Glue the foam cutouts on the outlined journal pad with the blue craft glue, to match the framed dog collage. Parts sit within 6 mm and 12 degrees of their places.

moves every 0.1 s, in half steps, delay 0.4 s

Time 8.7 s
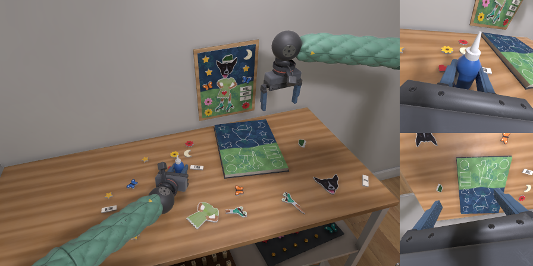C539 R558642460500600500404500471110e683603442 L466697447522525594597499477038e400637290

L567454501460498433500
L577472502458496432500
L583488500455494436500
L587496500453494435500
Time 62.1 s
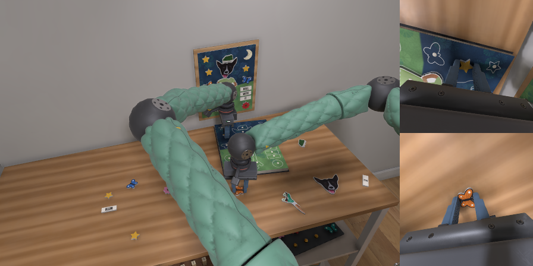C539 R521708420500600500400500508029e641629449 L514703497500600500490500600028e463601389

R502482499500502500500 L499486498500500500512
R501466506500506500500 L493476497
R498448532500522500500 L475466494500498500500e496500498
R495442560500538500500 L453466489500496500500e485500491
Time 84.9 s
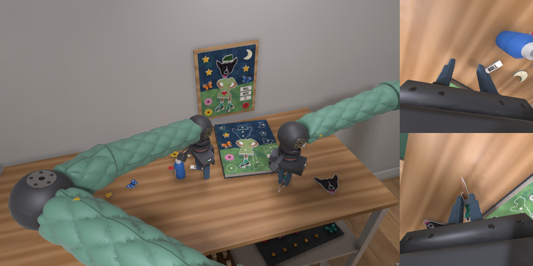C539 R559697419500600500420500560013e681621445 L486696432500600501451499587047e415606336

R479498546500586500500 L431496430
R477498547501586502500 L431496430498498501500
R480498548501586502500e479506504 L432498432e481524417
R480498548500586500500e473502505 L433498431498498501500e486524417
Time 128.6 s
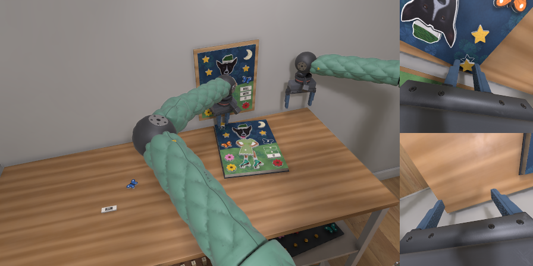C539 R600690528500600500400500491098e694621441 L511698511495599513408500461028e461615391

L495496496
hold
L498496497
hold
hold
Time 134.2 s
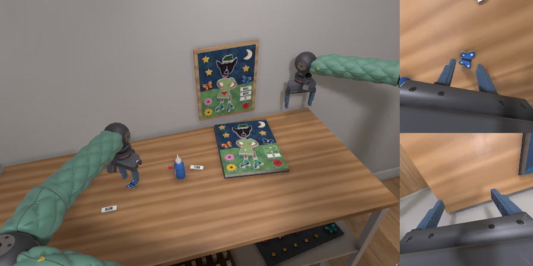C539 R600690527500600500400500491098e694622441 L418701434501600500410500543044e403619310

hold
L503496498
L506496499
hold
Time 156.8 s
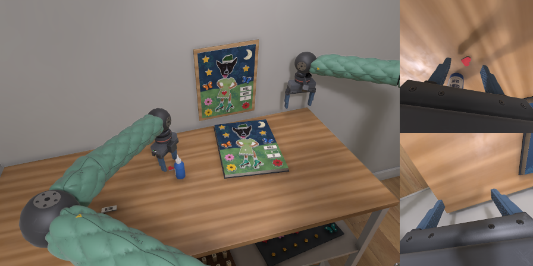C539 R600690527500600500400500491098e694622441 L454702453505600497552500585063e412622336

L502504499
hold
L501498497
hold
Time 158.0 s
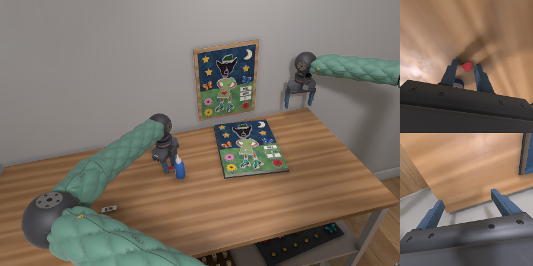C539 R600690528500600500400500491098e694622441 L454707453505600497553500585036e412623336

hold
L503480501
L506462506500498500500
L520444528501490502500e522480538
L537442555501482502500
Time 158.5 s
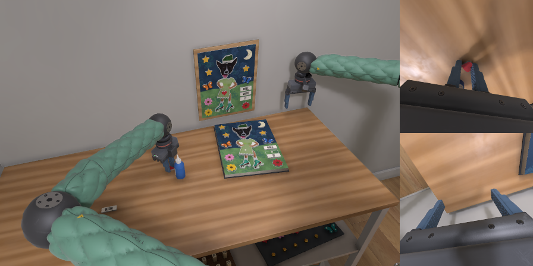C539 R600690527500600500400500491098e694622441 L454707453505600497553500585021e412623336

L556454578501478502500
L567480581500478500500
L585494567500478500500e559500591
L597498543500476500500e555500581
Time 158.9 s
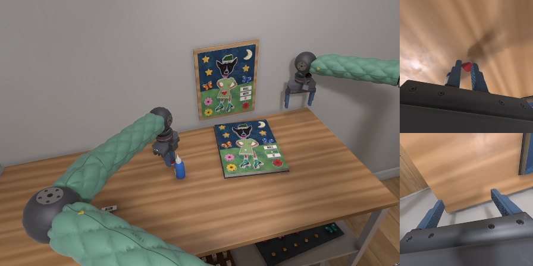C539 R600690527500600500400500491098e694622441 L456700456505600497549500587021e413621338

L611494520501476502500e548498566
L612496501500478500500e541506555
L613496493502478499500e540500548
L614498490502478499500e540504548
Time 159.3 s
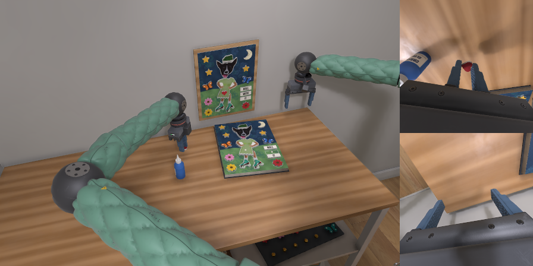C539 R600691528500600500400500491098e694622441 L471697472505600498535500594021e422619353

L613498488500478500500e543502551
L611496490499478498500e547502553
L613498488499476498500e550504554
L607496490500478500500e552504553
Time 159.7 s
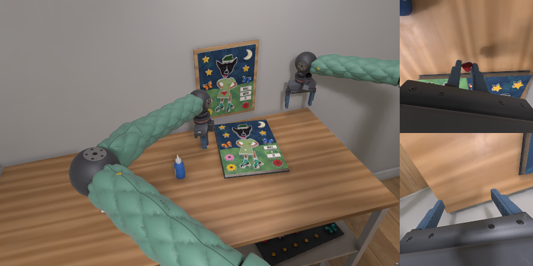C539 R600690527500600500400500491098e694622441 L494696473505600499519500598021e430616363

L600498490500480500500e550504549
L585500492502484499500e547506546
L555502494502488499500
L530504495
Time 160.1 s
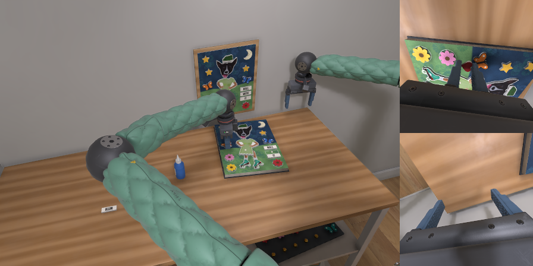C539 R600690528500600500400500491098e694622441 L517696471506600500502500600021e437614371

L512502497499498498500
L503498498
hold
hold
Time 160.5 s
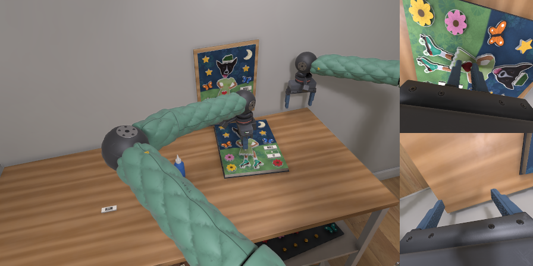C539 R600690528500600500400500491098e694622441 L532697470505600501492500600021e445613378

hold
L498498497
L495498496
hold
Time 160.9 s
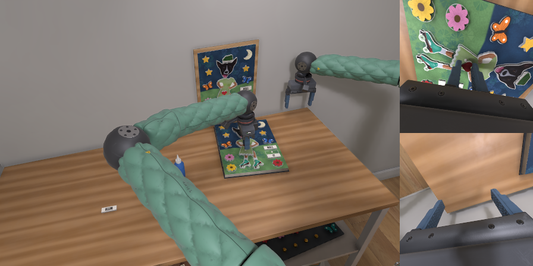C539 R600690528500600500400500491098e694622441 L533698470506600500492500600021e445614379

hold
hold
L500506496500494500500
L498514497500488500500
L498518497
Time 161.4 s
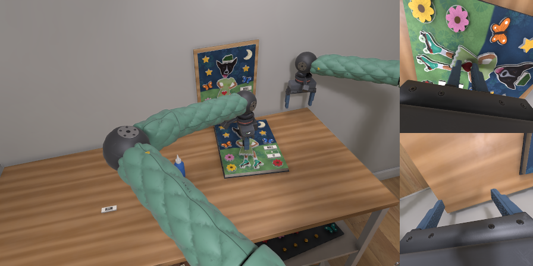C539 R600690528500600500400500491098e694622441 L533698470506600500492500600021e445614379

L499514498502496499500
L499508498
L499502498
hold
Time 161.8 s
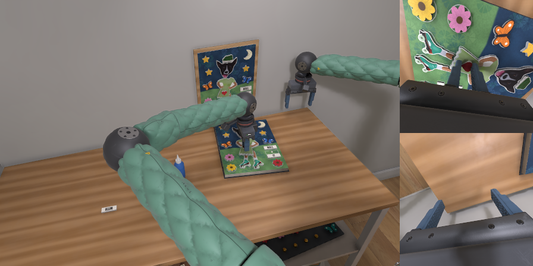C539 R600690528500600500400500491098e694622441 L532700470506600500487500599021e445614379

hold
L499500498501500502510
hold
L499500498500500500500
L498500497
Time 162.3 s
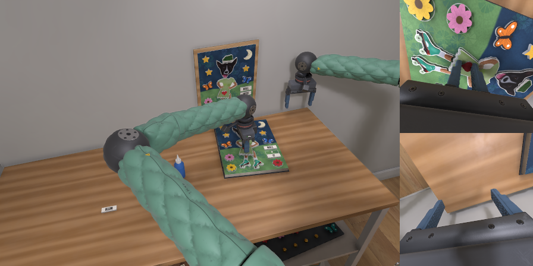C539 R600690528500600500400500491098e694622441 L532701470506600501486500599021e445616379

hold
hold
L493484493500498500536
L484472482500494500500e492490491
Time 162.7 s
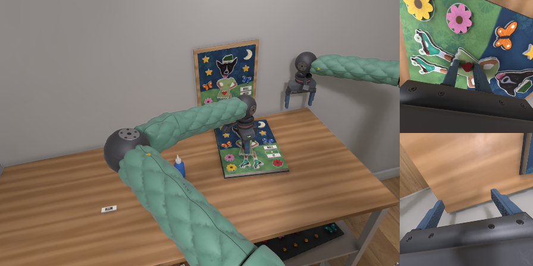C539 R600690528500600500400500491098e694622441 L532702470506600501486500599031e445616379

L460466454500484500500e468484468
L437474429498474501500e447486446
L421484415498466501500e436494431
L419494412498464501500e436504427
L417496413498464501500e438502423
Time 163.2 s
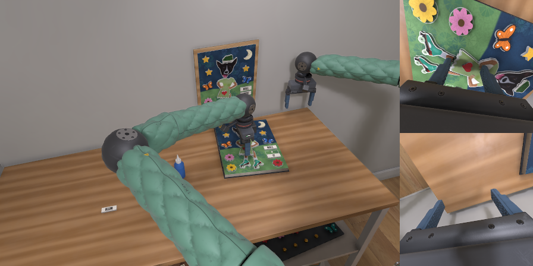C539 R600691528500600500400500491098e694622441 L531700469506600501484500599067e444614377

L419498412497466502500e441504421
L420498413497466502500e444506417
L420498413498466501500e446510413
L420498413497466499500e448512410
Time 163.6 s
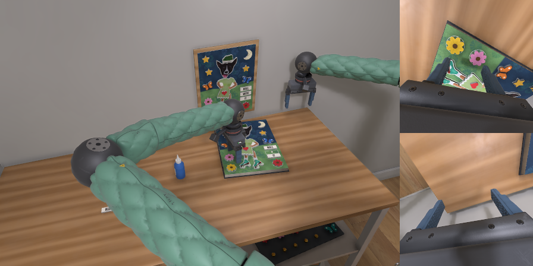C539 R600690527500600500400500491098e694622441 L517696453505600502463500593067e430610362

L420498413497466499500e451516406
L415498416498464501500e456516403
L413498425497466502500e462514406
L403498435497464502500e468516407
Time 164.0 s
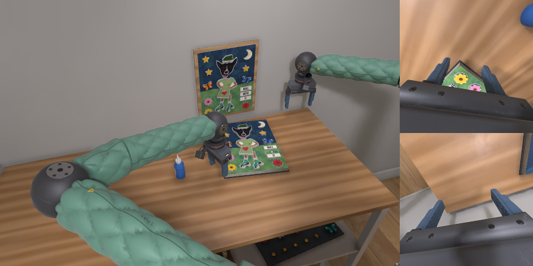C539 R600690528500600500400500491098e694622441 L501696435504600501442501581067e417610342

L397496451498464501500e473522415
L390496467498464501500e478518424
L386498477498466501500e486518440
L387498485499466503500e491516451
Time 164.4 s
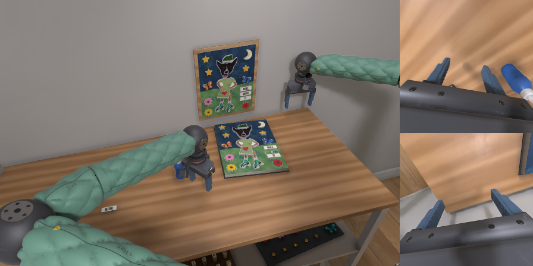C539 R600690527500600500400500491098e694622442 L483697419503600501424502564067e407612319

L383496490499466503500e492516458
L388496490499466503500e495514465
L385496489499464503500e495514465
L387496488499466503500e496512472
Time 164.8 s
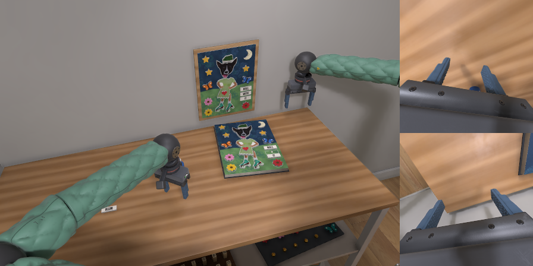C539 R600690527500600500400500491098e694622442 L461697411503600501410503543067e402616300

L383496490499466503500e498508482
L385496489499466503500e499506487
L388500490499464503500e499506491
L407510490499470503500
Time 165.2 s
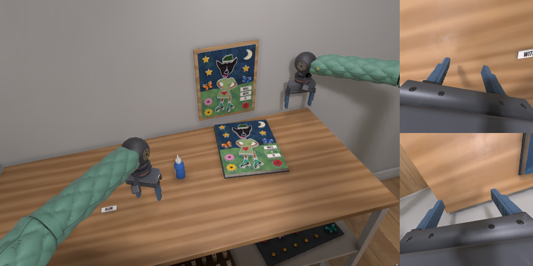C539 R600690527500600500400500491098e693622442 L437697409502600501402502520067e400619288

L422520492499474503500
L452522495501482502500
L482518497501490502500
L496510498
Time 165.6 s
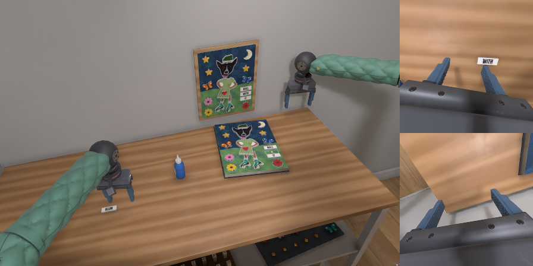C539 R600690527500600500400500491098e693622442 L413697407501600500400501495067e400621281

L502500499500498500500
hold
hold
hold
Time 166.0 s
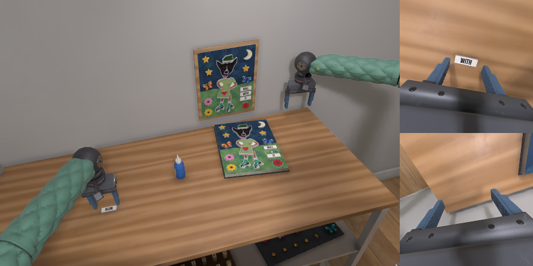C539 R600690527500600500400500491098e694622442 L402702405500600500402500481067e399623280

hold
L504496500
L507496500
hold
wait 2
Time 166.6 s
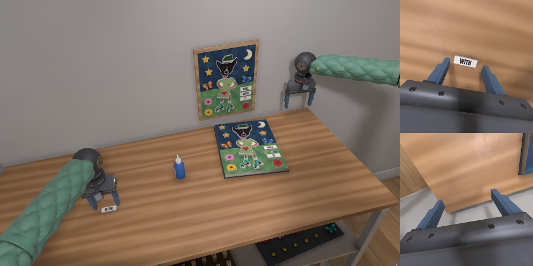C539 R600690527500600500400500491098e694622442 L402702405500600500402500481067e399623280

L502508499
L502518499500502500500
L503522498
L504516500
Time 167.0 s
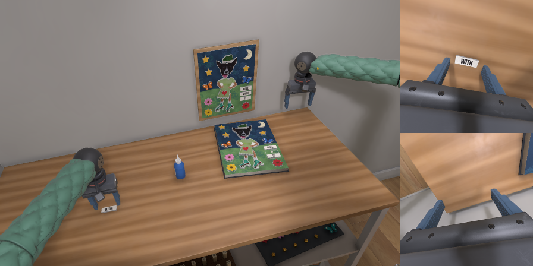C539 R600690527500600500400500491098e694622442 L402702406500600500402500481067e399623280

L504510500
L502504499
hold
hold
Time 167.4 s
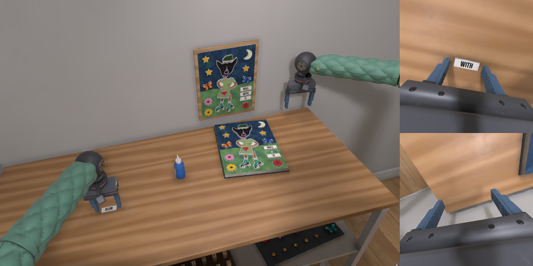C539 R600690527500600500400500491098e694622442 L402706406500600500402500481067e399624281

hold
L502496499501500502481
hold
hold
hold
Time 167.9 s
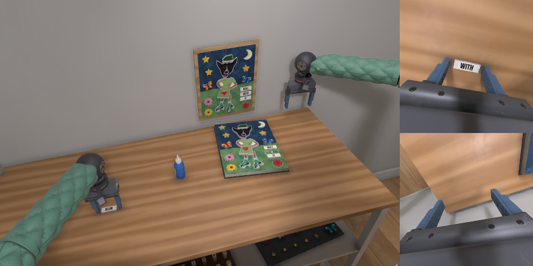C539 R600690527500600500400500491098e694622442 L402708406500600500402500481067e399625281

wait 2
L504478500498504501500
L513460499498510501500e502486518
L540444501500528500500e502482518
L572442502500546500500e502482522
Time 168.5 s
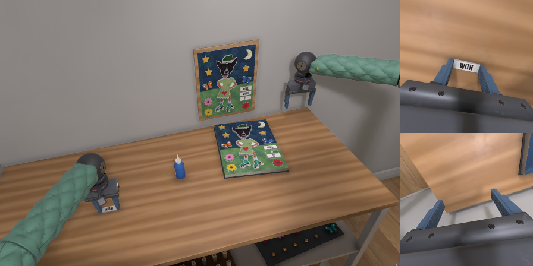C539 R600690527500600500400500491098e694622442 L402708406500600501402500481052e399625281

L600456506500558500500e502486529
L610480507500560500500e503488543
L617494507499562498500e504486547
L615498506499560498500
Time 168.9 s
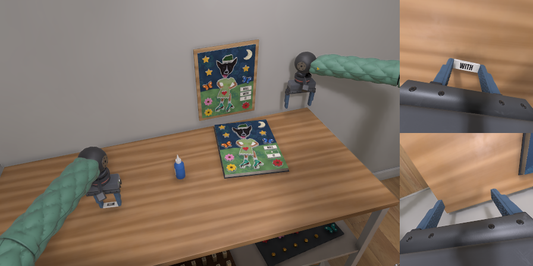C539 R600690527500600500400500491098e694622442 L407700406500600500400500495052e399623281

L616498505499560498500
L619496506500560500500
L616496505500560500500e509482567
L617496507500560500500e514480579
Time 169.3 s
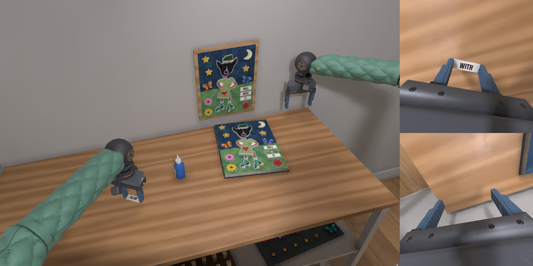C539 R600690528500600500400500491098e693622442 L430696408500600500407500537052e400620285

L617496510500560500500e516480582
L614498513499560498500e519484587
L614496523499560498500e524486598
L612496532500560500500e529488607
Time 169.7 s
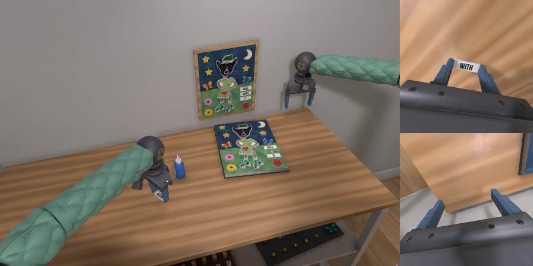C539 R600690527500600500400500491098e693622442 L453696409499600500431500573052e401618295

L606496542500560500500e539484615
L603498551502560499500e545486618
L603496559502562499500e552490621
L598496559500560500500e553494615
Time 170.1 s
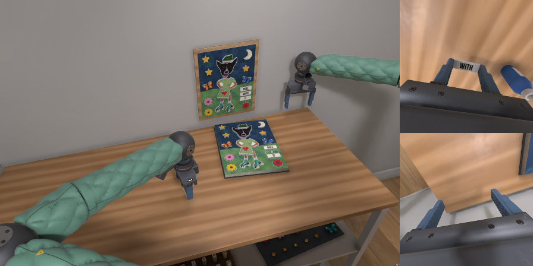C539 R600690528500600500400500491098e693622442 L476696414500600500468500595052e404614310

L596498560500560500500e559500614
L596496560500558500500e565502612
L599496561502560499500e567506607
L595498561502560499500e570508600
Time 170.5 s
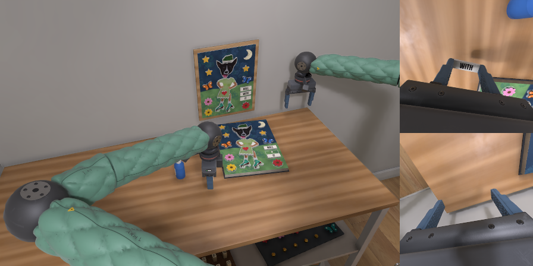C539 R600690528500600500400500491098e693622442 L497696425500600500511500599052e412610332

L596498563502560499500e577510601
L596496560500560500500e578512595
L595496558500560500500e579516590
L595498558502560499500e581518584
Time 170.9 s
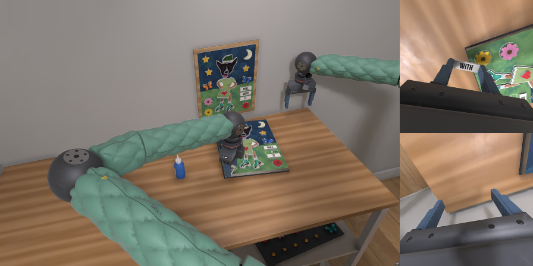C539 R600690528500600500400500491098e694622442 L517697438500600500551501586052e424609353

L594498559502558499500e587520583
L591498559502558499500e584522575
L581502551502552499500e578524565
L566506541502544499500
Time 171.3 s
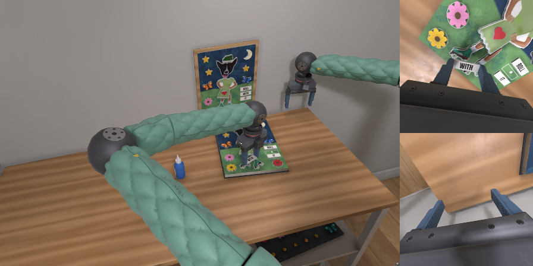C539 R600690528500600500400500491098e694622441 L537697451499600499582501557052e439609372

L545508526500530500500
L523510514500518500500
hold
L502500499
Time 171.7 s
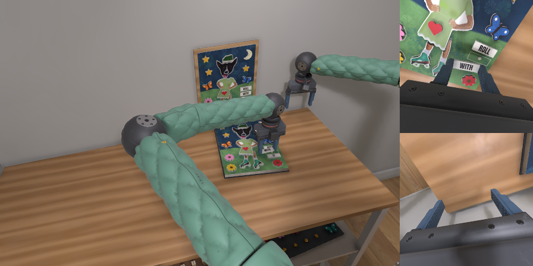C539 R600690528500600500400500491098e694622441 L555697463500600500598500521052e455611386

hold
hold
hold
hold
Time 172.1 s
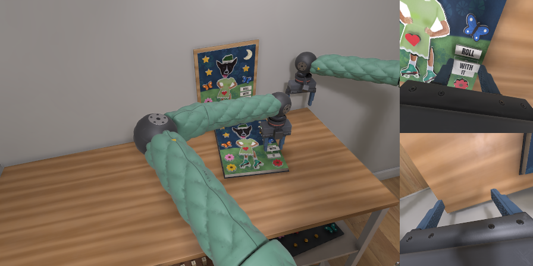C539 R600690528500600500400500491098e694621441 L559699466500600500600500509052e461614391

L496498498
L493498497
hold
hold
hold
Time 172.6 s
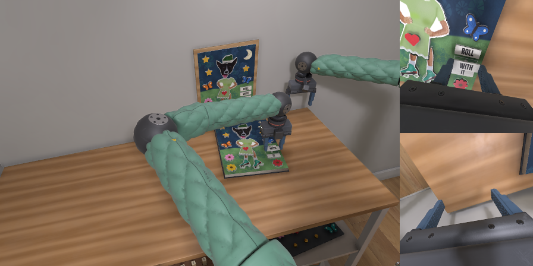C539 R600690528500600500400500491098e694622441 L560699466500600500600500509052e462614391

L500506496500502500500
L500514496
L500518496502502499500
L499512498
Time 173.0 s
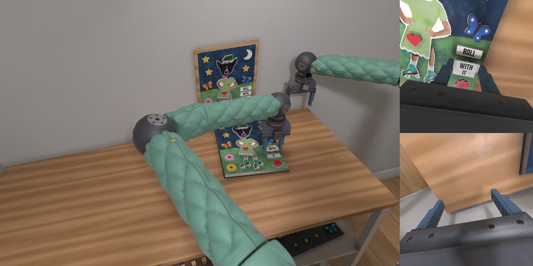C539 R600690528500600500400500491098e694622441 L559699466500600500600500509052e461614391

L499508498
hold
hold
hold
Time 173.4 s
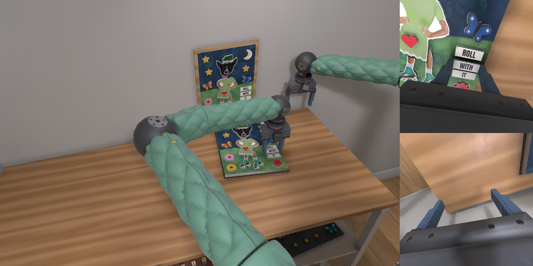C539 R600690528500600500400500491098e694622441 L559703466500600500600500508052e461616391

L501500497500500500511
hold
hold
hold
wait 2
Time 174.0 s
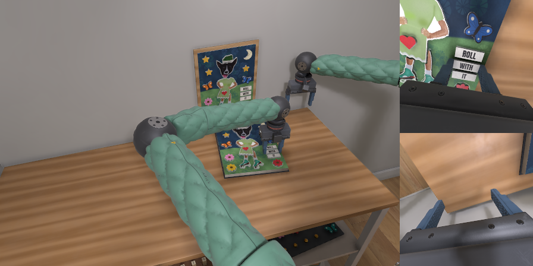C539 R600690528500600500400500491098e694622441 L559703466500600500600500508052e461617391

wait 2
L495484496500500500503
L486468490e494488494
L461456472
L434456451
L415466440e427492444
L410476436e426492438
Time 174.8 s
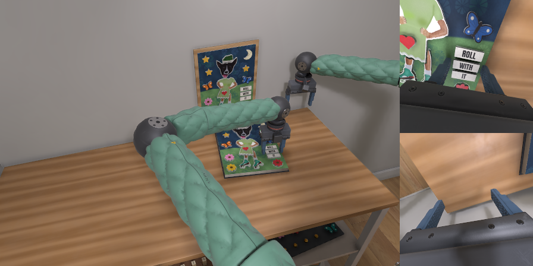C539 R600690528500600500400500491098e694622441 L559703466500600500600500508066e461617391

L412484435e430498437
L412488435e430504433
L413486436e433504431
L412484435e436504427
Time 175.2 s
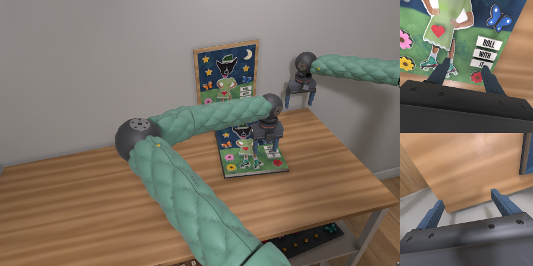C539 R600690527500600500400500491098e694621441 L548695458500600501600500508066e449611382

L412486435e439508425
L410486436e436508417
L410484436e444508417
L413484436e447508415
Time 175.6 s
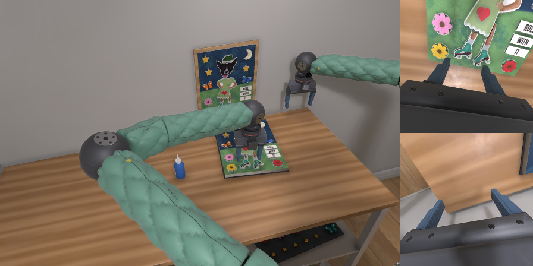C539 R600690528500600500400500491098e694622441 L530693445500600501600500508066e434609366

L409486434e447512408
L413486436e453514409
L412486435e455516405
L416486437e462516408
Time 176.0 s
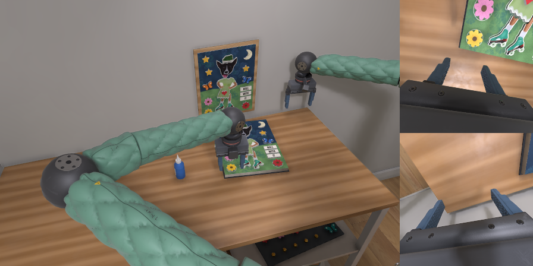C539 R600690527500600500400500491098e694622441 L512690432500600501600500508066e420609348

L423486444e470514418
L437488452e479512433
L458490467
L476494480
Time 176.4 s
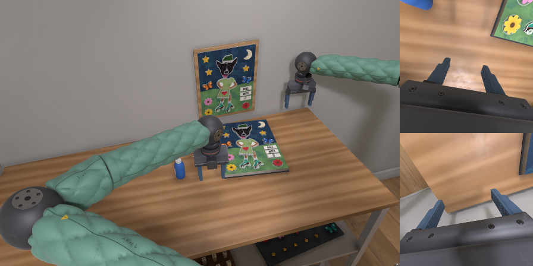C539 R600690527500600500400500491098e694622441 L494688419500600501600500508066e409611326

L489496490
hold
hold
hold
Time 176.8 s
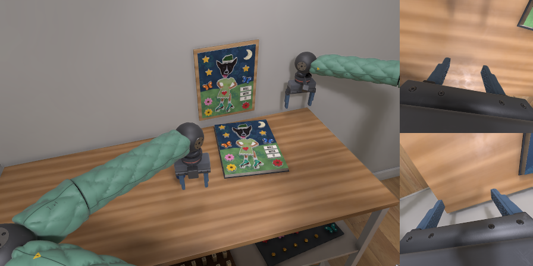C539 R600690527500600500400500491098e694622442 L480686409500600501600500508066e404613309

hold
hold
L504496500
L507496500
hold
